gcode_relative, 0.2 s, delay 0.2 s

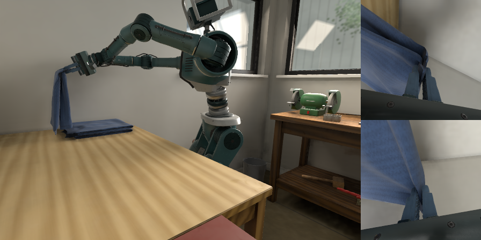R 803 -221 1145, 88 28 -39, 35 18 92, 7. L 715 -40 1145, 93 4 -35, 34 17 92, 8. Base. Camera 324 1071 1101, -15 -97 -19, -99 15 1

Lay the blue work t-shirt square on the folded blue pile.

T1 G91 G1 X-11.3 Y-6.0 Z-8.5 A-0.2 B0.9 C0.0 S7.8
T2 G91 G1 X-12.0 Y-5.7 Z-8.9 A-0.5 B1.0 C0.0 S7.2
